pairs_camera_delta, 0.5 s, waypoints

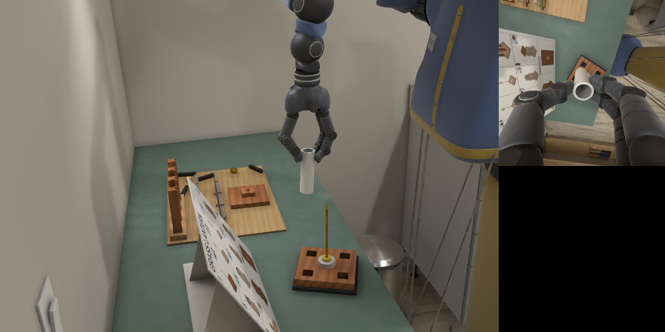R 143 -32 1316, 5 91 41, 96 -15 22, 23, tips 0 -24 176, 15 21 178, -15 22 178. Base. Camera 850, -6 -91 -41

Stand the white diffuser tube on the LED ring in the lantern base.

position x=+43 y=+57 z=-35 rotation rx=-0.3 ry=+0.1 rz=-0.3 grip=-15 thumb thumb_x=+0 thumb_y=+14 thumb_z=-5 index index_x=+0 index_y=-12 index_z=-4 middle middle_x=+0 middle_y=-10 middle_z=-3 | base forward=+0 left=+0 turn_left=+0.0
